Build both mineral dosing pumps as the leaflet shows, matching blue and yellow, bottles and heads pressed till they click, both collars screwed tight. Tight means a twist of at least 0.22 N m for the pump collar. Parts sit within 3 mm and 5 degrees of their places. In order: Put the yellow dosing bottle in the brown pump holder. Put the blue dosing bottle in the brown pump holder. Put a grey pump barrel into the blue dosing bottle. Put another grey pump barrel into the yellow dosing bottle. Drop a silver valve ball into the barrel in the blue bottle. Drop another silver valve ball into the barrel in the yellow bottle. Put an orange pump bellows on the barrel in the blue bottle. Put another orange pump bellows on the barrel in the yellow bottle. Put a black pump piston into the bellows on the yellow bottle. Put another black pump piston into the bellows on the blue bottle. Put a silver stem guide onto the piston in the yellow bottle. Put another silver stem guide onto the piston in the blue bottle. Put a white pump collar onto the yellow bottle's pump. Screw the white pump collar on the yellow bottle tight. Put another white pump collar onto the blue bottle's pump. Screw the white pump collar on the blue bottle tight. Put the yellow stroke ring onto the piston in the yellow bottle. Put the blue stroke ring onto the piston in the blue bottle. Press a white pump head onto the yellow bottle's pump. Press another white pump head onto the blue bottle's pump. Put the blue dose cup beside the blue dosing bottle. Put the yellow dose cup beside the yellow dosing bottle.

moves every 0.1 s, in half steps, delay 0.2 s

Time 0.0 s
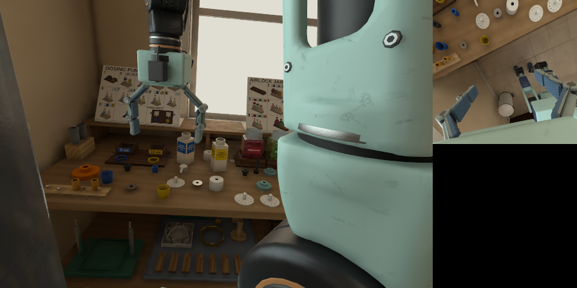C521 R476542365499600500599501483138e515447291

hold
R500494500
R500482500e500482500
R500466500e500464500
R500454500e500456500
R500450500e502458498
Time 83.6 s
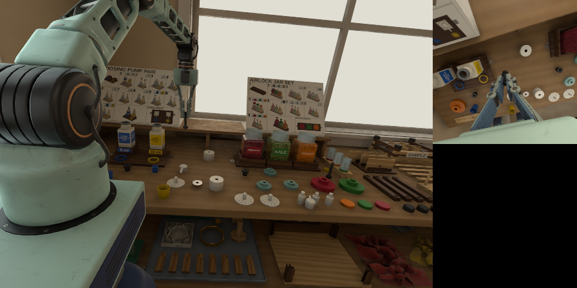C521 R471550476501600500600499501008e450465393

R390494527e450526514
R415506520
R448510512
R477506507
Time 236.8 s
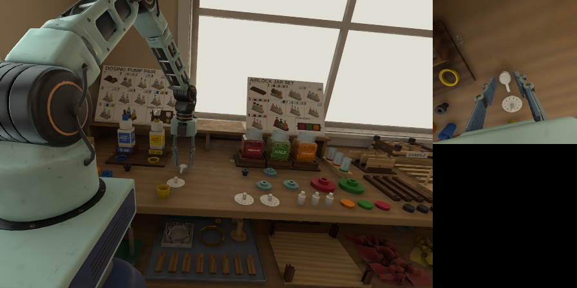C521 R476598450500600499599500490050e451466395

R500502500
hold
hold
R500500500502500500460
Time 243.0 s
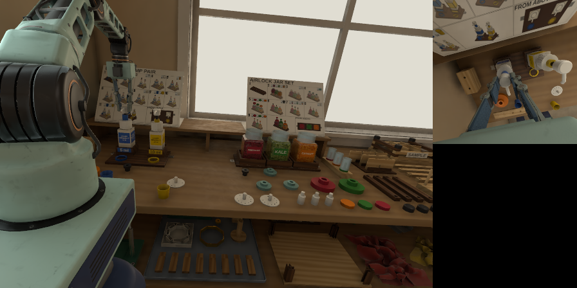C521 R406550483500600501600500502030e420471396

R500500500
R500496500
hold
hold
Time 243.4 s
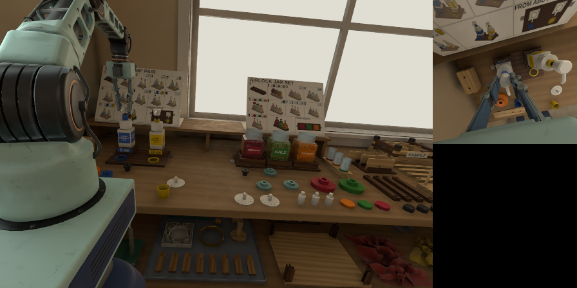C521 R406550483500600500600500502030e420472396

hold
R500500500500500500530
hold
hold
hold
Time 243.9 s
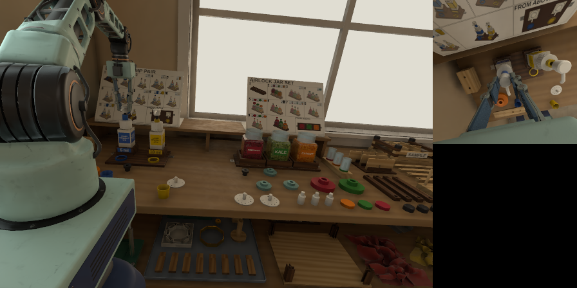C521 R406550483500600500600500502033e420472396

hold
hold
R500496500
R500480500
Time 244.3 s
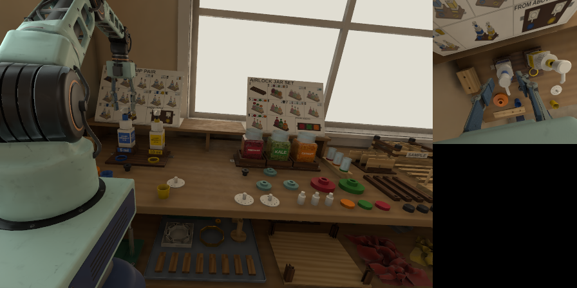C521 R406550483500600500600500502060e420472396

R501460494500496500500
R506450466504478500500
R510454433508462503500
R513478409512454503500
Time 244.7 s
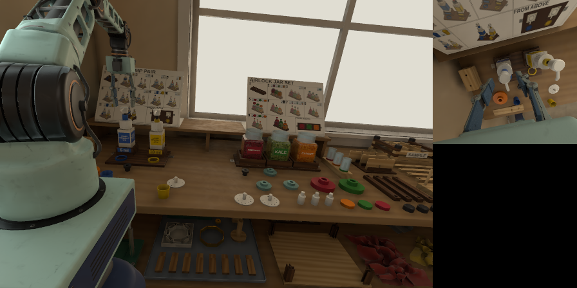C521 R406544481500600501600500506060e420470395

R515510401510454503500
R514542399508452503500
R515564401507450505500
R513576403507448507500
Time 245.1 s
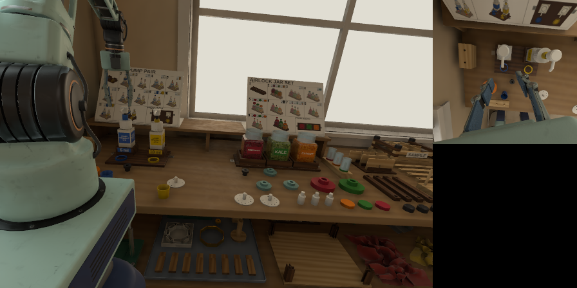C521 R409542462496599509592500539060e425448376

R513584407507446507500
R513586409507446509500
R513586409505448511500
R512586411505448511500
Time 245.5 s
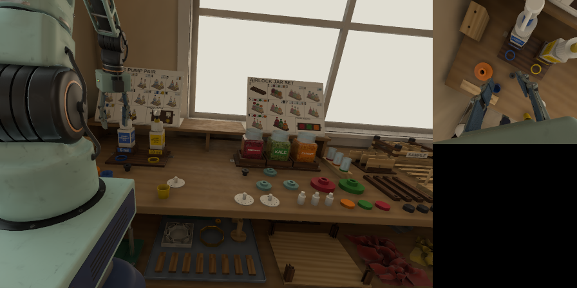C521 R412559441487598513569499572060e433438363

R512584417505448511500
R507572436503458508500
R504554462501470506500
R500532484500482504500
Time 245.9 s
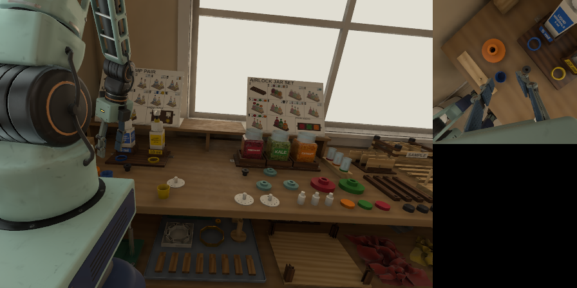C521 R415578422475596510537500593060e444439365

hold
R500502500
hold
hold
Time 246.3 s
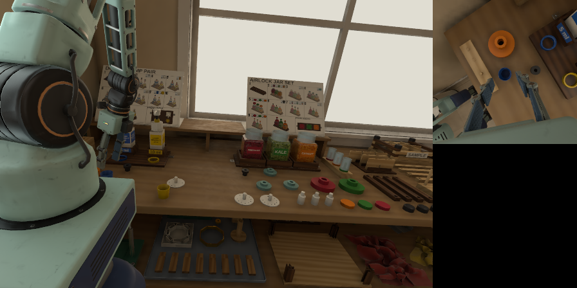C521 R416584419472596508526500596060e450442370

hold
R498512500500500500492
R494526501
R490542503
R486548502
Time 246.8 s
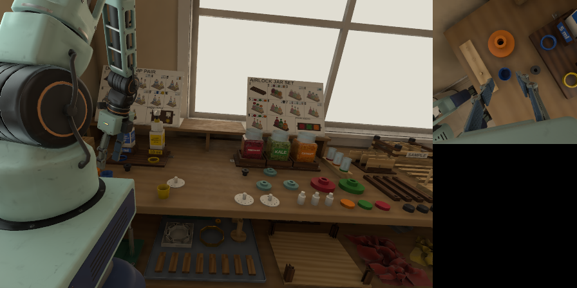C521 R416585419472596508527500596059e450443371

R488542503
R492528501
R496514500
hold
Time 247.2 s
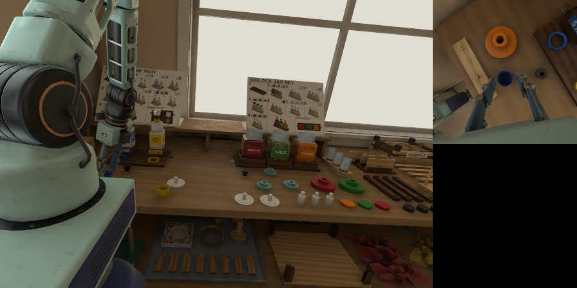C521 R413594420472596507526500596052e451449379

hold
hold
hold
R500500500500500500460
R500500500500500500460
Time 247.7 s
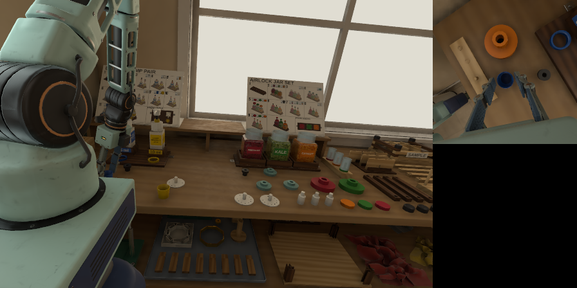C521 R412596420472596508527500596052e451451381

R500500500500500500460
R500500500500500500460
hold
hold
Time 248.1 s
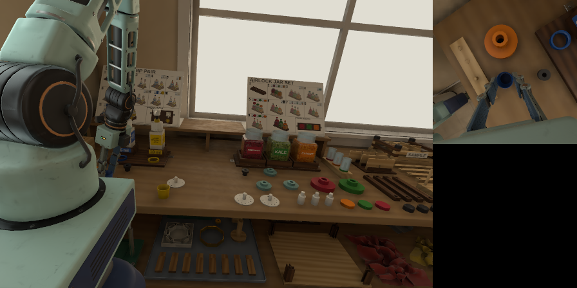C521 R412596420472596508527500596040e451451381

R500496502
R500482502500502500500
R502464502500508500500e484472468
R501438506500530500500e466454442
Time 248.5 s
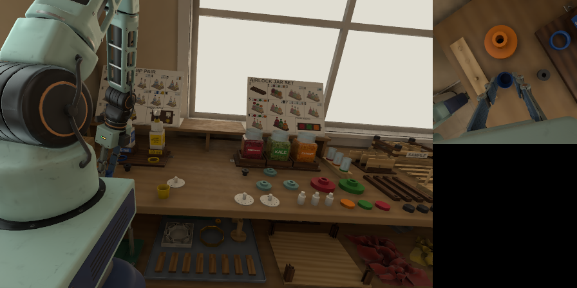C521 R412595420472596508527500596040e451450381

R498420518500554500500e450444426
R493432547500568500500
R487460579500570500500
R485482599498572498500
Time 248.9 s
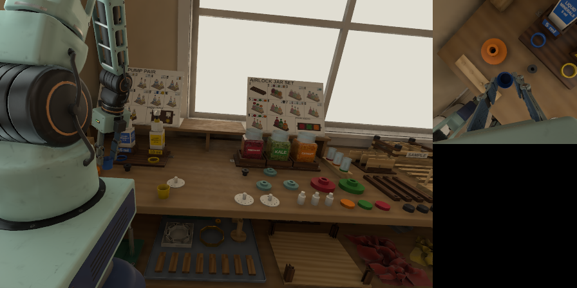C521 R412581423475595516554500584040e444441369

R486494603500572498500
R486500603502572498500
R486506601502570498500
R488526587502562498500
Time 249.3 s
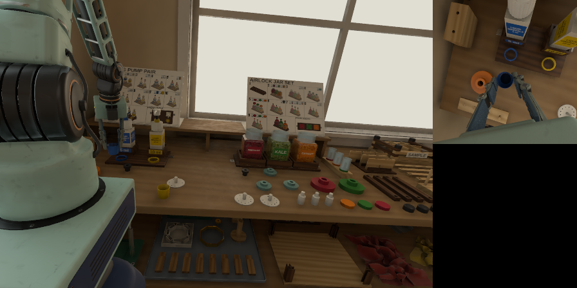C521 R409577444486596526590501544040e427443369

R490548567504550498500
R496554538504530498500
R501546512
R502526498
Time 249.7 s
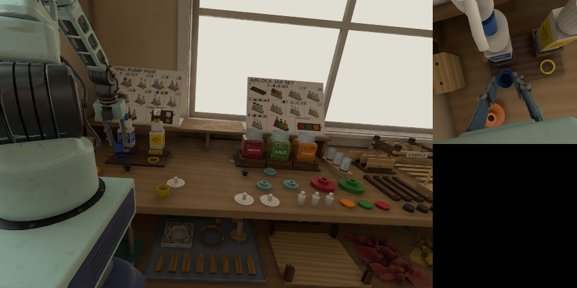C521 R406584461499596529600500503040e408455377

hold
hold
hold
R502502500
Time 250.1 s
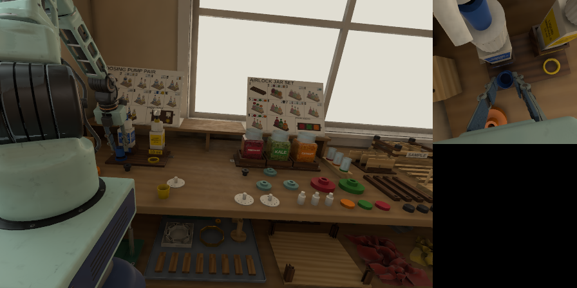C521 R406588462500595530600500501040e406459380

R502506502
R502508502
R502508500
R500506500
R500508500
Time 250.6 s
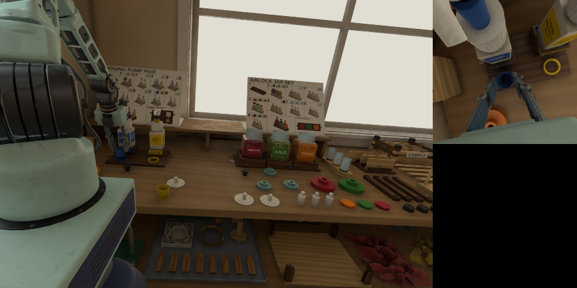C521 R406589462500595530600500501040e406459381

R500508500
R500508500
R500508500
R500508500
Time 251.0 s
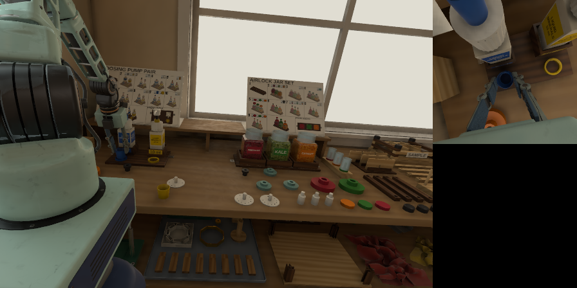C521 R406591462500595530600500501040e406460382

R500506500
R500504500
hold
hold
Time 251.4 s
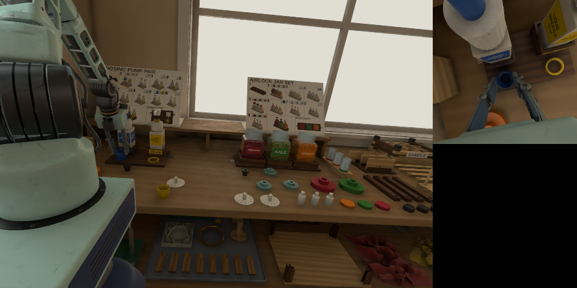C521 R406593462500595530600500501040e406461382

R500500500500500500520
hold
hold
hold
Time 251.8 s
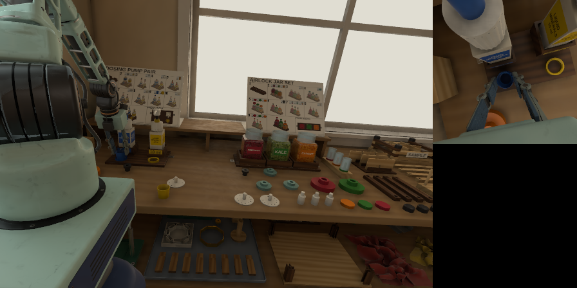C521 R406593462500595530600500501045e406461383

R500498500
R500482500500498500500
R504462496500494500500
R525450475500484500500
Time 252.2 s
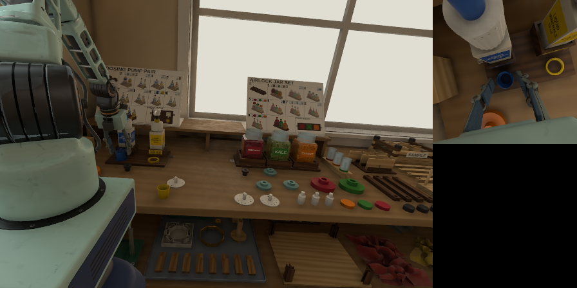C521 R406592462500595530600500502060e406461382

R548450451498474500500
R568466431498468502500
R578488420500466502500
R580498417500464502500
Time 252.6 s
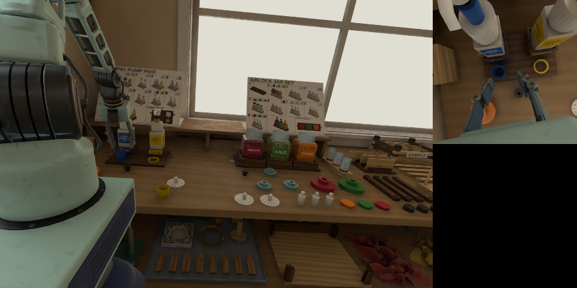C521 R414582455495595530599500516060e415452377

R580496417498464500500
R582496413498464500500e597474461
R580498415498466502500
R582500415498464502500
